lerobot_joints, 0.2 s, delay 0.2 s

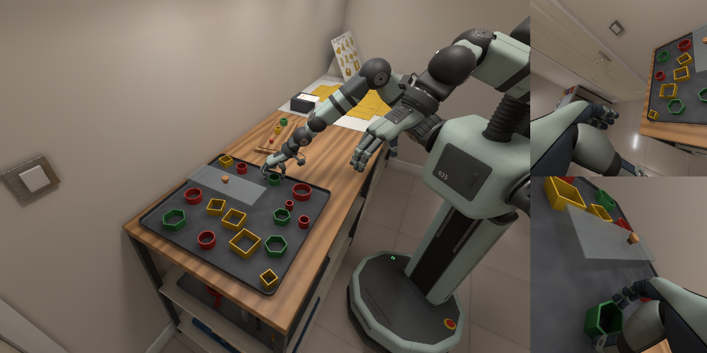R joints 137 10 -12 98 5 -1 8, 580 -363 886, 1 0 -100, 91 -42 0, 50, tips 12 8 104, 20 71 106, 5 70 106, -8 34 56. L joints 156 -2 55 61 73 -42 -30, 519 40 1224, 0 0 -100, -100 0 0, 81, tips 13 10 103, 18 -89 104, 3 -89 105, -11 -90 102. Torso joints 652. Base. Camera 895 395 1547, -27 -73 -63, -94 35 0
{"right_j1.pos": 137.1, "right_j2.pos": 10.1, "right_j3.pos": -11.8, "right_j4.pos": 98.0, "right_j5.pos": 4.6, "right_j6.pos": -0.9, "right_j7.pos": 7.9, "right_grip.pos": 62, "right_thumb_x.pos": 12.4, "right_thumb_y.pos": 8.3, "right_thumb_z.pos": 104.5, "right_index_x.pos": 20.0, "right_index_y.pos": 70.7, "right_index_z.pos": 105.6, "right_middle_x.pos": 4.8, "right_middle_y.pos": 70.3, "right_middle_z.pos": 105.8, "right_ring_x.pos": -8.4, "right_ring_y.pos": 33.9, "right_ring_z.pos": 55.7, "left_j1.pos": 155.9, "left_j2.pos": -1.6, "left_j3.pos": 54.9, "left_j4.pos": 61.4, "left_j5.pos": 72.7, "left_j6.pos": -42.0, "left_j7.pos": -29.6, "left_grip.pos": 100, "left_thumb_x.pos": 12.6, "left_thumb_y.pos": 10.3, "left_thumb_z.pos": 103.3, "left_index_x.pos": 17.7, "left_index_y.pos": -89.0, "left_index_z.pos": 104.3, "left_middle_x.pos": 3.3, "left_middle_y.pos": -89.5, "left_middle_z.pos": 105.3, "left_ring_x.pos": -10.6, "left_ring_y.pos": -90.1, "left_ring_z.pos": 102.1, "t1.pos": 651.7, "forward.pos": 0.0, "left.pos": 0.0, "turn_left.pos": 0.0}

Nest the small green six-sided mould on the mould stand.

{"right_j1.pos": 136.2, "right_j2.pos": 10.1, "right_j3.pos": -11.8, "right_j4.pos": 98.1, "right_j5.pos": 4.5, "right_j6.pos": 0.2, "right_j7.pos": 7.5, "right_grip.pos": 45, "right_thumb_x.pos": 12.5, "right_thumb_y.pos": 14.8, "right_thumb_z.pos": 104.5, "right_index_x.pos": 20.0, "right_index_y.pos": 63.4, "right_index_z.pos": 105.6, "right_middle_x.pos": 5.8, "right_middle_y.pos": 61.6, "right_middle_z.pos": 104.9, "right_ring_x.pos": -8.4, "right_ring_y.pos": 33.3, "right_ring_z.pos": 55.3, "left_j1.pos": 155.9, "left_j2.pos": -1.6, "left_j3.pos": 54.9, "left_j4.pos": 61.5, "left_j5.pos": 72.7, "left_j6.pos": -42.0, "left_j7.pos": -29.6, "left_grip.pos": 100, "left_thumb_x.pos": 12.6, "left_thumb_y.pos": 10.3, "left_thumb_z.pos": 103.3, "left_index_x.pos": 17.7, "left_index_y.pos": -89.0, "left_index_z.pos": 104.3, "left_middle_x.pos": 3.3, "left_middle_y.pos": -89.5, "left_middle_z.pos": 105.3, "left_ring_x.pos": -10.6, "left_ring_y.pos": -90.1, "left_ring_z.pos": 102.1, "t1.pos": 651.7, "forward.pos": 0.1, "left.pos": 0.2, "turn_left.pos": 0.0}
